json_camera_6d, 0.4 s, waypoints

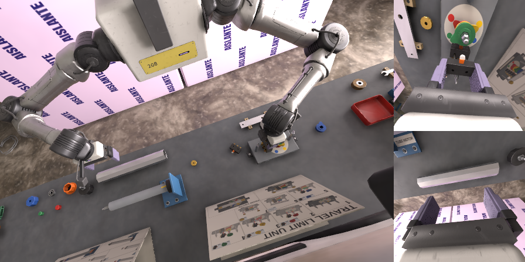R -359 114 725, 18 43 89, -94 33 2, 94. L 289 34 757, 18 43 89, 29 84 -46, 48. Base. Camera 851, -18 -43 -89
{"right": {"position": [-0.359, 0.114, 0.725], "rotation": [0.285, 0.839, -0.465, -0.942, 0.334, 0.025], "gripper": 0.094}, "left": {"position": [0.289, 0.034, 0.757], "rotation": [0.942, -0.336, -0.027, 0.287, 0.841, -0.460], "gripper": 0.048}, "base": [0.000, 0.000, 0.000]}

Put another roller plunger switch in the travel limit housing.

{"right": {"position": [-0.359, 0.114, 0.725], "rotation": [0.285, 0.839, -0.465, -0.942, 0.334, 0.025], "gripper": 0.094}, "left": {"position": [0.289, 0.036, 0.760], "rotation": [0.942, -0.334, -0.027, 0.285, 0.841, -0.460], "gripper": 0.039}, "base": [0.000, 0.000, 0.000]}
